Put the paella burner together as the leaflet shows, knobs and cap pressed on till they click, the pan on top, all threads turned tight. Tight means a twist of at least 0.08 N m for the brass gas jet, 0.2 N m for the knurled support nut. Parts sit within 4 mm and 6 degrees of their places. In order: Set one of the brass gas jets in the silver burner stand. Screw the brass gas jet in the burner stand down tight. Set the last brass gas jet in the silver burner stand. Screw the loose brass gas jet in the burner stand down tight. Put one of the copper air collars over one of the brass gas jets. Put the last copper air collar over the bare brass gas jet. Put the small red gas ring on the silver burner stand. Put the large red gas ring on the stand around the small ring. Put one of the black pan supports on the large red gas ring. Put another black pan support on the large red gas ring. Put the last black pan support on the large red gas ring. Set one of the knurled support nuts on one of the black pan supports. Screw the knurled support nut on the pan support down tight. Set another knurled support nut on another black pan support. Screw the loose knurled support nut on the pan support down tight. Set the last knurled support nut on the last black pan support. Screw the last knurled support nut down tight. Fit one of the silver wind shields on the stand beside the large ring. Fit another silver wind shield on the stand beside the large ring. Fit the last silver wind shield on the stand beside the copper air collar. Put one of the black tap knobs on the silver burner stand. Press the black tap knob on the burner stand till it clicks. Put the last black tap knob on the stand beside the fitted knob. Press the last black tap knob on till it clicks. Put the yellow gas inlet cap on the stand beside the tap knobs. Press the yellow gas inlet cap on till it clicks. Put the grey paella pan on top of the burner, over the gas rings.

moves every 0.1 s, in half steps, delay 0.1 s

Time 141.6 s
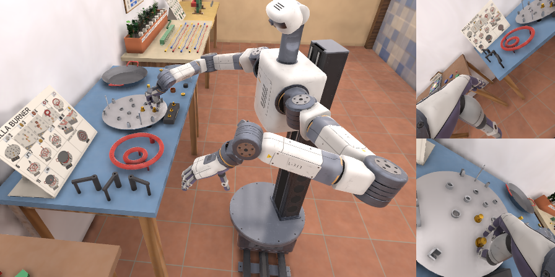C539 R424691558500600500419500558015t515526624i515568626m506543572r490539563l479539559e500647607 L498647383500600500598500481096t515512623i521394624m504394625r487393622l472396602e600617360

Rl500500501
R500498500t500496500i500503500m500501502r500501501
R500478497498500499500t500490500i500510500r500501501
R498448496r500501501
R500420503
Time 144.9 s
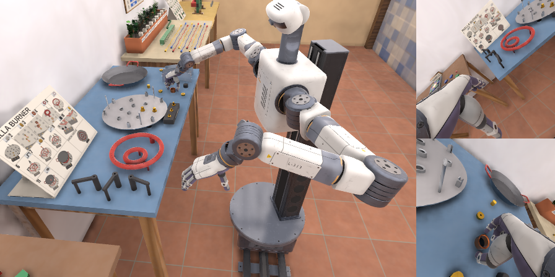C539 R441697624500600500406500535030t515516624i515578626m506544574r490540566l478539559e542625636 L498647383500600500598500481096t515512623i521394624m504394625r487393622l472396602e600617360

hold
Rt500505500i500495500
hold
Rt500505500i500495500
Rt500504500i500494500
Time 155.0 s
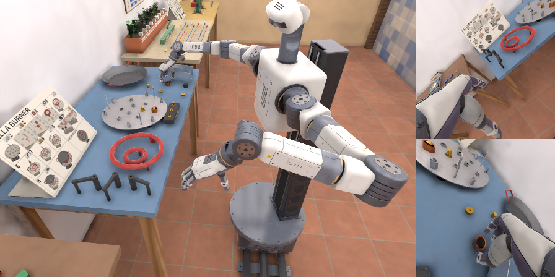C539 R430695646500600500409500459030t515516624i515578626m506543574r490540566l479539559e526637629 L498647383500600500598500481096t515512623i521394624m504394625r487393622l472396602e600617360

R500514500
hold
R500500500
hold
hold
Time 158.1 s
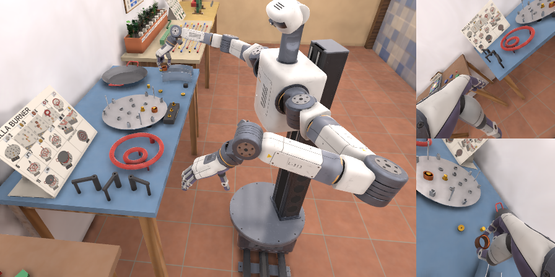C539 R428665636500600500409500459017t515524624i515568625m507545563r490543556l478542551e527629631 L498647383500600500598500481096t515512623i521394624m504394625r487393622l472396602e600617360

R472482388e483500492
R470496387e478504489
R470500384
R472502385
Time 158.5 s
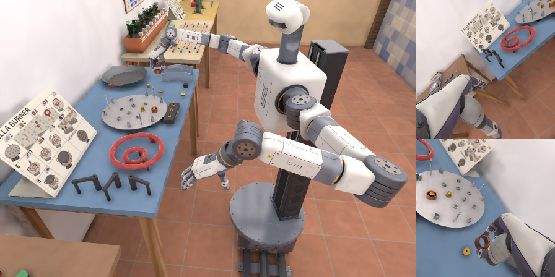C539 R421663610500600500409500459017t515524624i515568625m507545562r490543555l478542551e522630628 L498647383500600500598500481096t515512623i521394624m504394625r487393622l472396602e600617360

R472502385
R472502385
R472502385
R472506385
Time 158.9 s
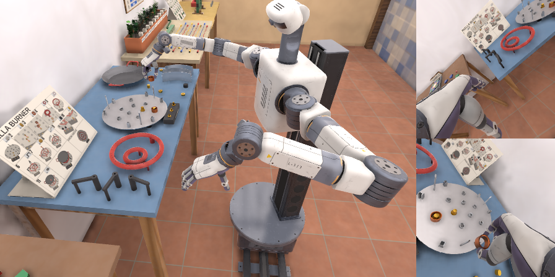C539 R415663589500600500409500459017t515524624i515568625m507545562r490543555l478542551e513633623 L498647383500600500598500481096t515512623i521394624m504394625r487393622l472396602e600617360

R473510387
R474522389e453512456
R476540396e454514455
R479564416
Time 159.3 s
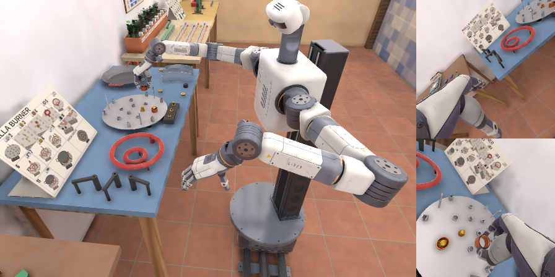C539 R409668567500600500409500459017t515524624i515568625m507545562r490543555l478542551e503635614 L498647383500600500598500481096t515512623i521394624m504394625r487393622l472396602e600617360

R485586443
R493588470
R497570488
R500544497
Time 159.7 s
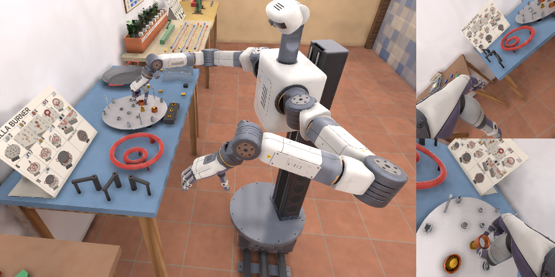C539 R407685559500600500409500459017t515524624i515568625m507545562r490543555l478542551e500642609 L498647383500600500598500481096t515512623i521394624m504394625r487393622l472396602e600617360

R500520500
hold
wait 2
R502500501
R502504501
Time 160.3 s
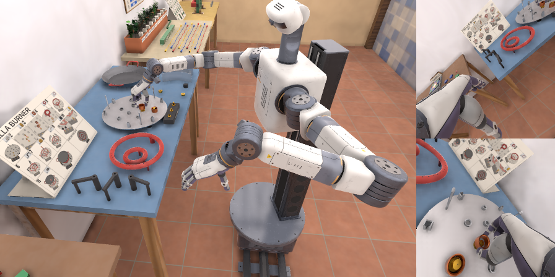C539 R407687559500600500409500459017t515524624i515568625m507545562r490543555l478542551e501643609 L498647383500600500598500481096t515512623i521394624m504394625r487393622l472396602e600617360

R502508501
R502510501
R502510501
R500508500
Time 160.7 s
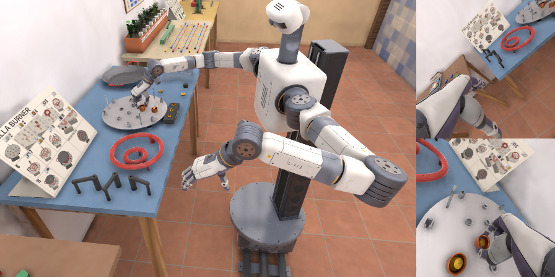C539 R407689559500600500409500459017t515524624i515568625m507545562r490543555l478542551e501644609 L498647383500600500598500481096t515512623i521394624m504394625r487393622l472396602e600617360

R500506500
R500506500
R500508500
R500510500t500515496
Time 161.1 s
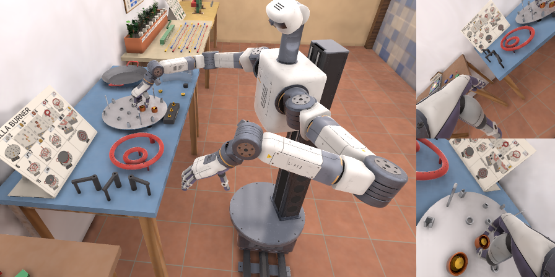C539 R407690559500600500409500459017t515524624i515568625m507545562r490543555l478542551e501644609 L498647383500600500598500481096t515512623i521394624m504394625r487393622l472396602e600617360

R500508500
R500504500
hold
hold
Rt500507499i501492499
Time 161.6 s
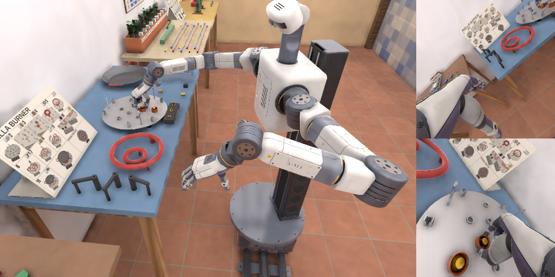C539 R407691559500600500409500459017t515524624i515568625m507545562r490543555l478542551e501645609 L498647383500600500598500481096t515512623i521394624m504394625r487393622l472396602e600617360

Rt501500500i500499500
Rt500498500i500502500
Rt500496500i500504500
Rt500494500i500507500m500499503r500499502l500499501
Rm500499506r500496504l500500503
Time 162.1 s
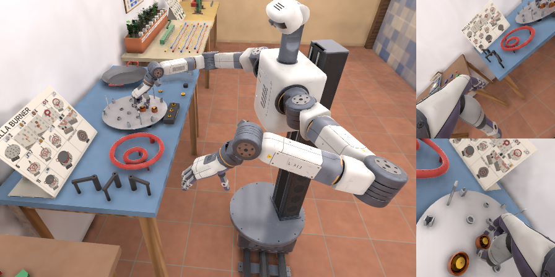C539 R407691559500600500409500459025t515519624i514574626m507544564r490543557l478541551e501645609 L498647383500600500598500481096t515512623i521394624m504394625r487393622l472396602e600617360

Rt500498500r500499505l500499503
Rm500500506r500499503l501498506
Rm500500506r500500506
Rl500500503
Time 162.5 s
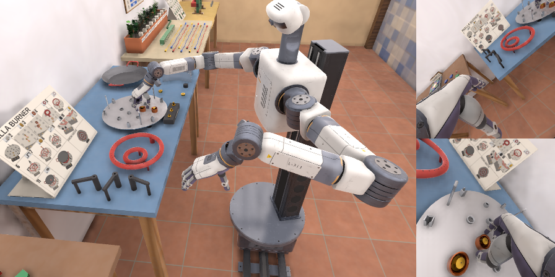C539 R407691559500600500409500459027t515518624i514576626m507544572r490540563l478539558e501645609 L498647383500600500598500481096t515512623i521394624m504394625r487393622l472396602e600617360

Rr500500504l500500502
Rm500500501r500500502
hold
R500496500
R500478500l501500501
R500458500
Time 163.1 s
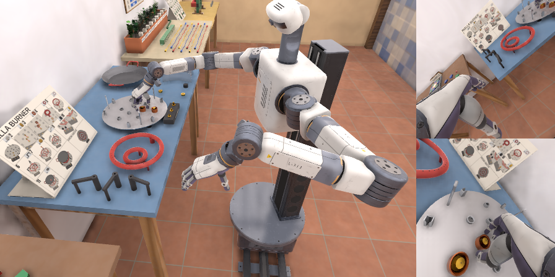C539 R407691559500600500409500459027t515518624i514576626m507544574r490540566l478539559e501644609 L498647383500600500598500481096t515512623i521394624m504394625r487393622l472396602e600617360

R500450500
R500456500
R500474500
hold
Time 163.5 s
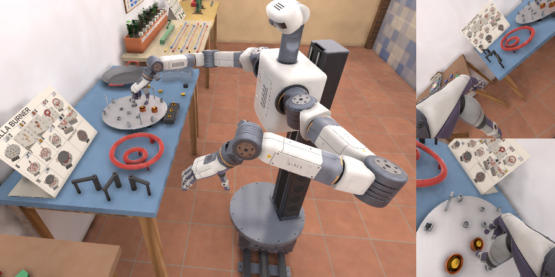C539 R407682559500600500409500459027t515518624i514576626m507544574r490540566l479539560e501642610 L498647383500600500598500481096t515512623i521394624m504394625r487393622l472396602e600617360

hold
hold
Rt500493501i501508499m499501505r500500501
Rt500476500i501527496m498510522r499501515l500499504
Rt500459492i504543488m497544540r496524541l499505528
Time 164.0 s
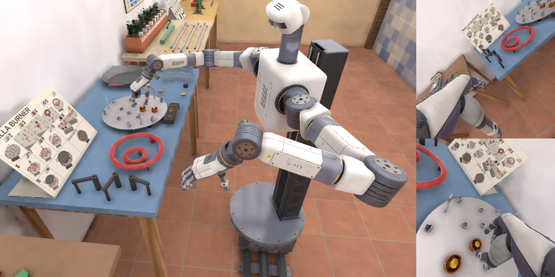C539 R407681559500600500409500459033t515514625i515581625m506544577r490540567l479539560e500642610 L498647383500600500598500481096t515512623i521394624m504394625r487393622l472396602e600617360

Rt498457485i506540485m498577530r495564545l494539545
Rt499468482i505528485m500575509r497587520l491579524
Rm501546493l491575498
Rt501494493r502532489l495545482
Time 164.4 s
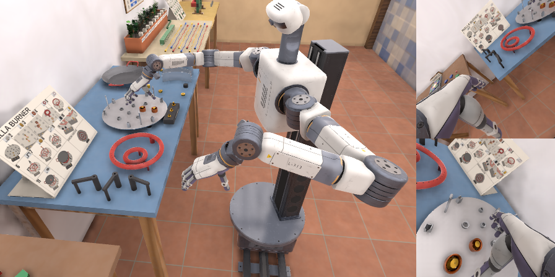C539 R407681559500600500409500459096t514467610i520627609m504622612r485613613l472596604e500642610 L498647383500600500598500481096t515512623i521394624m504394625r487393622l472396602e600617360

Rm500504498r502509495l500515487
R501498496t501504504i500494505m500495505r501496505l503497503
R504486475498502499500t501512510i500488510m500489510r500489509l503492508e492490494
R507476448498504499500i500488510m500488510r500488510
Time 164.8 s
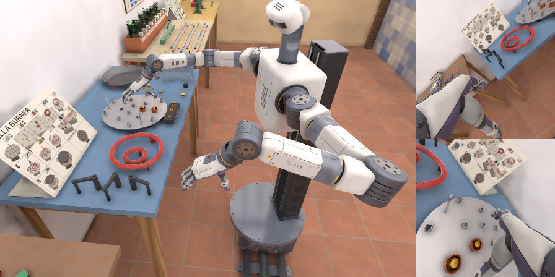C539 R407681558500600500409500459096t515466608i521627610m504627611r487627608l471619590e500641609 L498647383500600500598500481096t515512623i521394624m504394625r487393622l472396602e600617360

R511482416500506500500t500510507i500494504m500495504r500494504
R516498394501508498500i500497502m500497502r500496503
R516508387501510498500t500498499i500498501m500499500
R516508387500510500500t500494496i501497502m500497502
